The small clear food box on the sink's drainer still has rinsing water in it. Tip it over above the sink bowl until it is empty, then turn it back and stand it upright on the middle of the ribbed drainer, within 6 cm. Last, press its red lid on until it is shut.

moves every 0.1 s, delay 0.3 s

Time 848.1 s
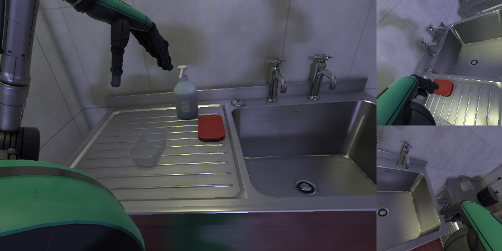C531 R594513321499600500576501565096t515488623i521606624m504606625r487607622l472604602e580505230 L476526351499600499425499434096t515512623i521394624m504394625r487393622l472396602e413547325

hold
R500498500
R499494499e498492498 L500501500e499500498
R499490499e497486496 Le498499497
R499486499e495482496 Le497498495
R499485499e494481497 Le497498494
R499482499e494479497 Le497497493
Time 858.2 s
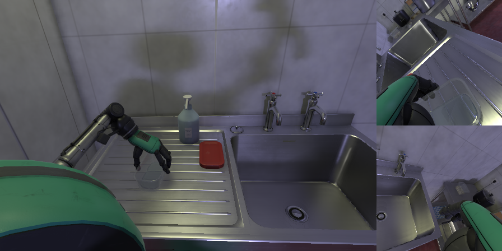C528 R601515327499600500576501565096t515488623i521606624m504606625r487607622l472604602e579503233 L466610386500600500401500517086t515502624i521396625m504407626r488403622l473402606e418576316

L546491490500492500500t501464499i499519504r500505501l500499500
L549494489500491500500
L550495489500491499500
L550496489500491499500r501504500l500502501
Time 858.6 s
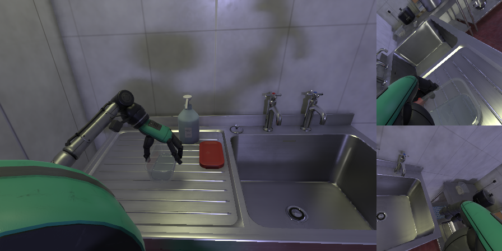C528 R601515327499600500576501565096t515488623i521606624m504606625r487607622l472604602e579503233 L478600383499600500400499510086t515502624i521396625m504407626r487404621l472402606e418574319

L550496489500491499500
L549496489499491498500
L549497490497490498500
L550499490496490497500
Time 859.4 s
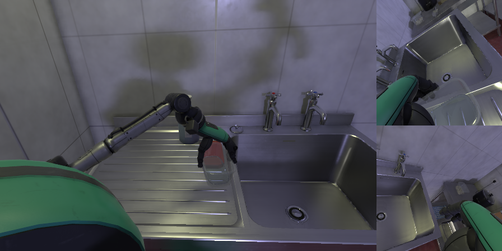C528 R601515327499600500576501565096t515488623i521606624m504606625r487607622l472604602e579503233 L521598373500600495402499483086t515502624i521397625m504407626r488404622l472402606e430571329

L550503491491490495500
L549503490491490495500
L549503490491490496500
L549503491491491495500
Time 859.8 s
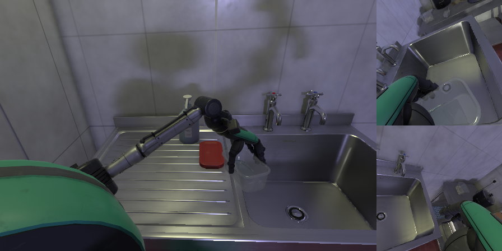C528 R601515327499600500576501565096t515488623i521606624m504606625r487607622l472604602e579503233 L542599368506599484405501469086t515502624i521397625m504407626r488404622l472402606e446576332

L548501492490491494500
L543499495488490493500
L535496498487491492500
L525493501487492491500
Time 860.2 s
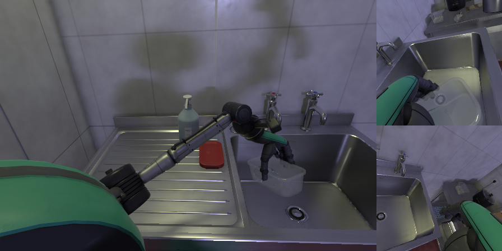C528 R601515327499600500576501565096t515488623i521606624m504606625r487607622l472604602e579503233 L564600363515595472410501456085t515502624i521397625m504407626r488404622l472402606e463581332

L517491504488493490500
L511490507488494490500
L508489507488495489500
L506489508487495489500
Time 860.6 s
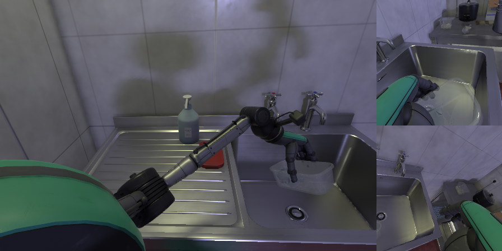C528 R601515327499600500576501565096t515488623i521606624m504606625r487607622l472604602e579503233 L579599361529585457417500444085t515502624i521397625m504407626r488404622l472402606e475582329

L506490507487495490500
L504489508487496490500
L502489508487496489500
L499490509487497488500
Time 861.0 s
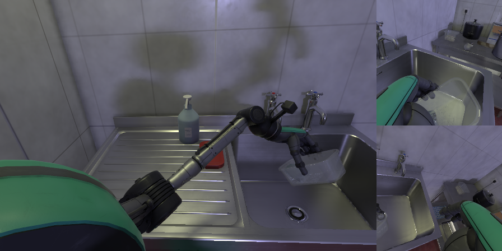C528 R601515327499600500576501565096t515488623i521606624m504606625r487607622l472604602e579503233 L584594364545570445422501437085t515502624i521397625m504407626r488404622l472402606e478583328

L496491509487498488500
L494491509487499488500
L491491509487500487500
L490491509487500487500
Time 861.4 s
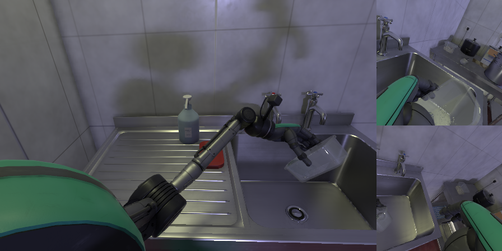C528 R601515327499600500576501565096t515488623i521606624m504606625r487607622l472604602e579503233 L586589367558550436426500433085t515502624i521397625m504407626r488404622l472402606e480585326

L490492510487500487500
L490493510486500487500
L490494510486500487500
L490494510487500487500
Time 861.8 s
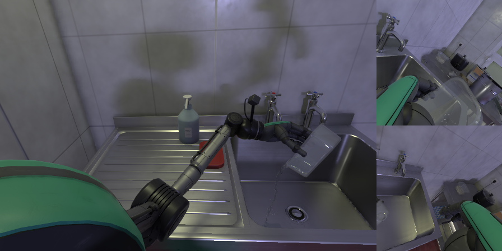C528 R601515327499600500576501565096t515488623i521606624m504606625r487607622l472604602e579503233 L583585371565528429426500432085t515502624i521397625m504407626r488404622l472402606e482586324

L490495510487500487500
L490496509487500488500
L491496508489501489500
L494496506491501491500m501503500r500505501l499501500
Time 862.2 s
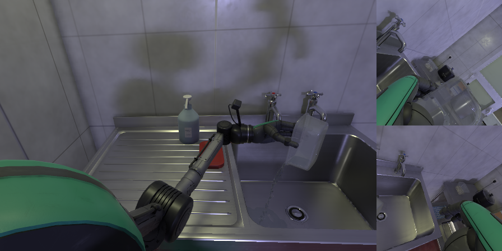C528 R601515327499600500576501565096t515488623i521606624m504606625r487607622l472604602e579503233 L579580376568497427427500432085t515502624i521397625m504407626r488404622l472402606e485586323

L496498504494500494500
L497499502496500497500
hold
hold
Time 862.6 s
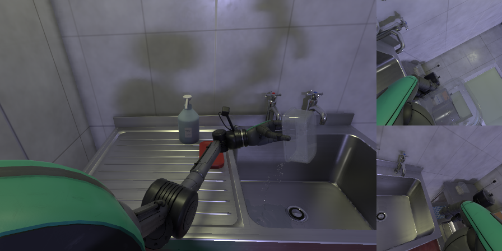C528 R601515327499600500576501565096t515488623i521606624m504606625r487607622l472604602e579503233 L575578380565473429426500432085t515502624i521397625m504407626r487404622l472402606e488584324

L500499500
hold
hold
hold
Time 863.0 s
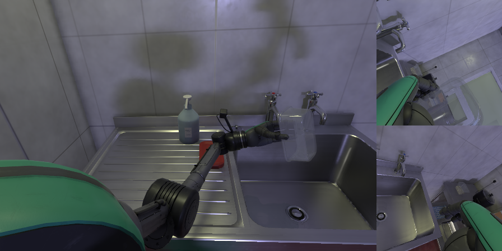C528 R601515327499600500576501565096t515488623i521606624m504606625r487607622l472604602e579503233 L574578380564469430426500432085t515502624i521397625m504407626r487404622l472403606e488584324

L499500500502500501500
L497500500505501503500
L495501500508502506500
L493502500511502508500i500517503r501504500
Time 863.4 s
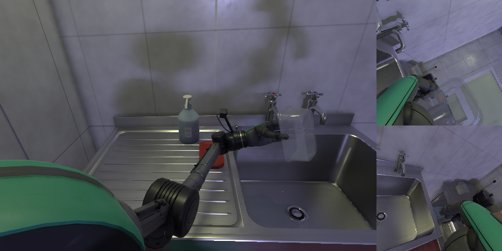C528 R601515327499600500576501565096t515488623i521606624m504606625r487607622l472604602e579503233 L574578381564469430426500432085t515502624i521397625m504407626r487404622l472403606e488583324

L492502499514503509500
L491502499515504510500
L491502500515504511500
L491502500515503511500
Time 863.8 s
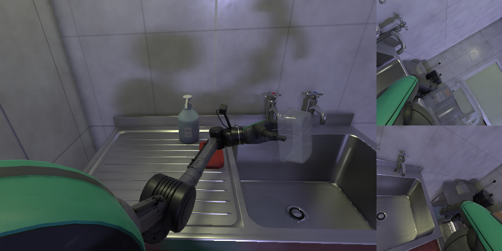C528 R601515327499600500576501565096t515488623i521606624m504606625r487607622l472604602e579503233 L572579381565483426425502434085t515502624i521397625m504407626r487404622l472403606e486582326

L491502499515503510500
L491503498516504510500
L491502499516504511500
L491502499515503511500
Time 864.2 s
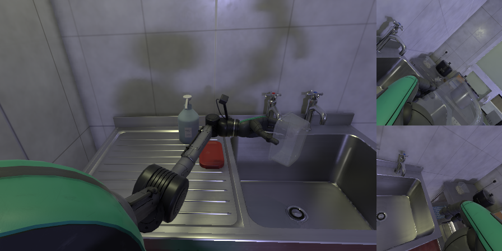C528 R601515327499600500576501565096t515488623i521606624m504606625r487607622l472604602e579503233 L569581380561510421421504439086t515503624i521397625m504407626r488404622l472403606e482579330

L492502498515503511500
L492502498516504511500
L492502499516504510500
L491503498515504510500
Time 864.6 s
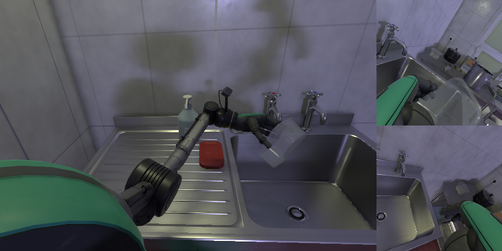C528 R601515327499600500576501565096t515488623i521606624m504606625r487607622l472604602e579503233 L564584380553537424417505445086t515503624i521397625m504407626r488404622l472403606e478577332

L488504498515504510500
L484504499516504510500
L479504501516504510500
L473506503516504509500
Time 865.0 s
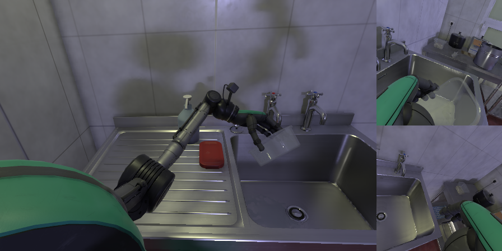C528 R601515327499600500576501565096t515488623i521606624m504606625r487607622l472604602e579503233 L560586380541562433413504451086t515503624i521397625m504407626r488404622l472403606e474576334

L465508505516505508500e470498501
L458508506516506508500
L453508507515506507500
L450509508513505506500
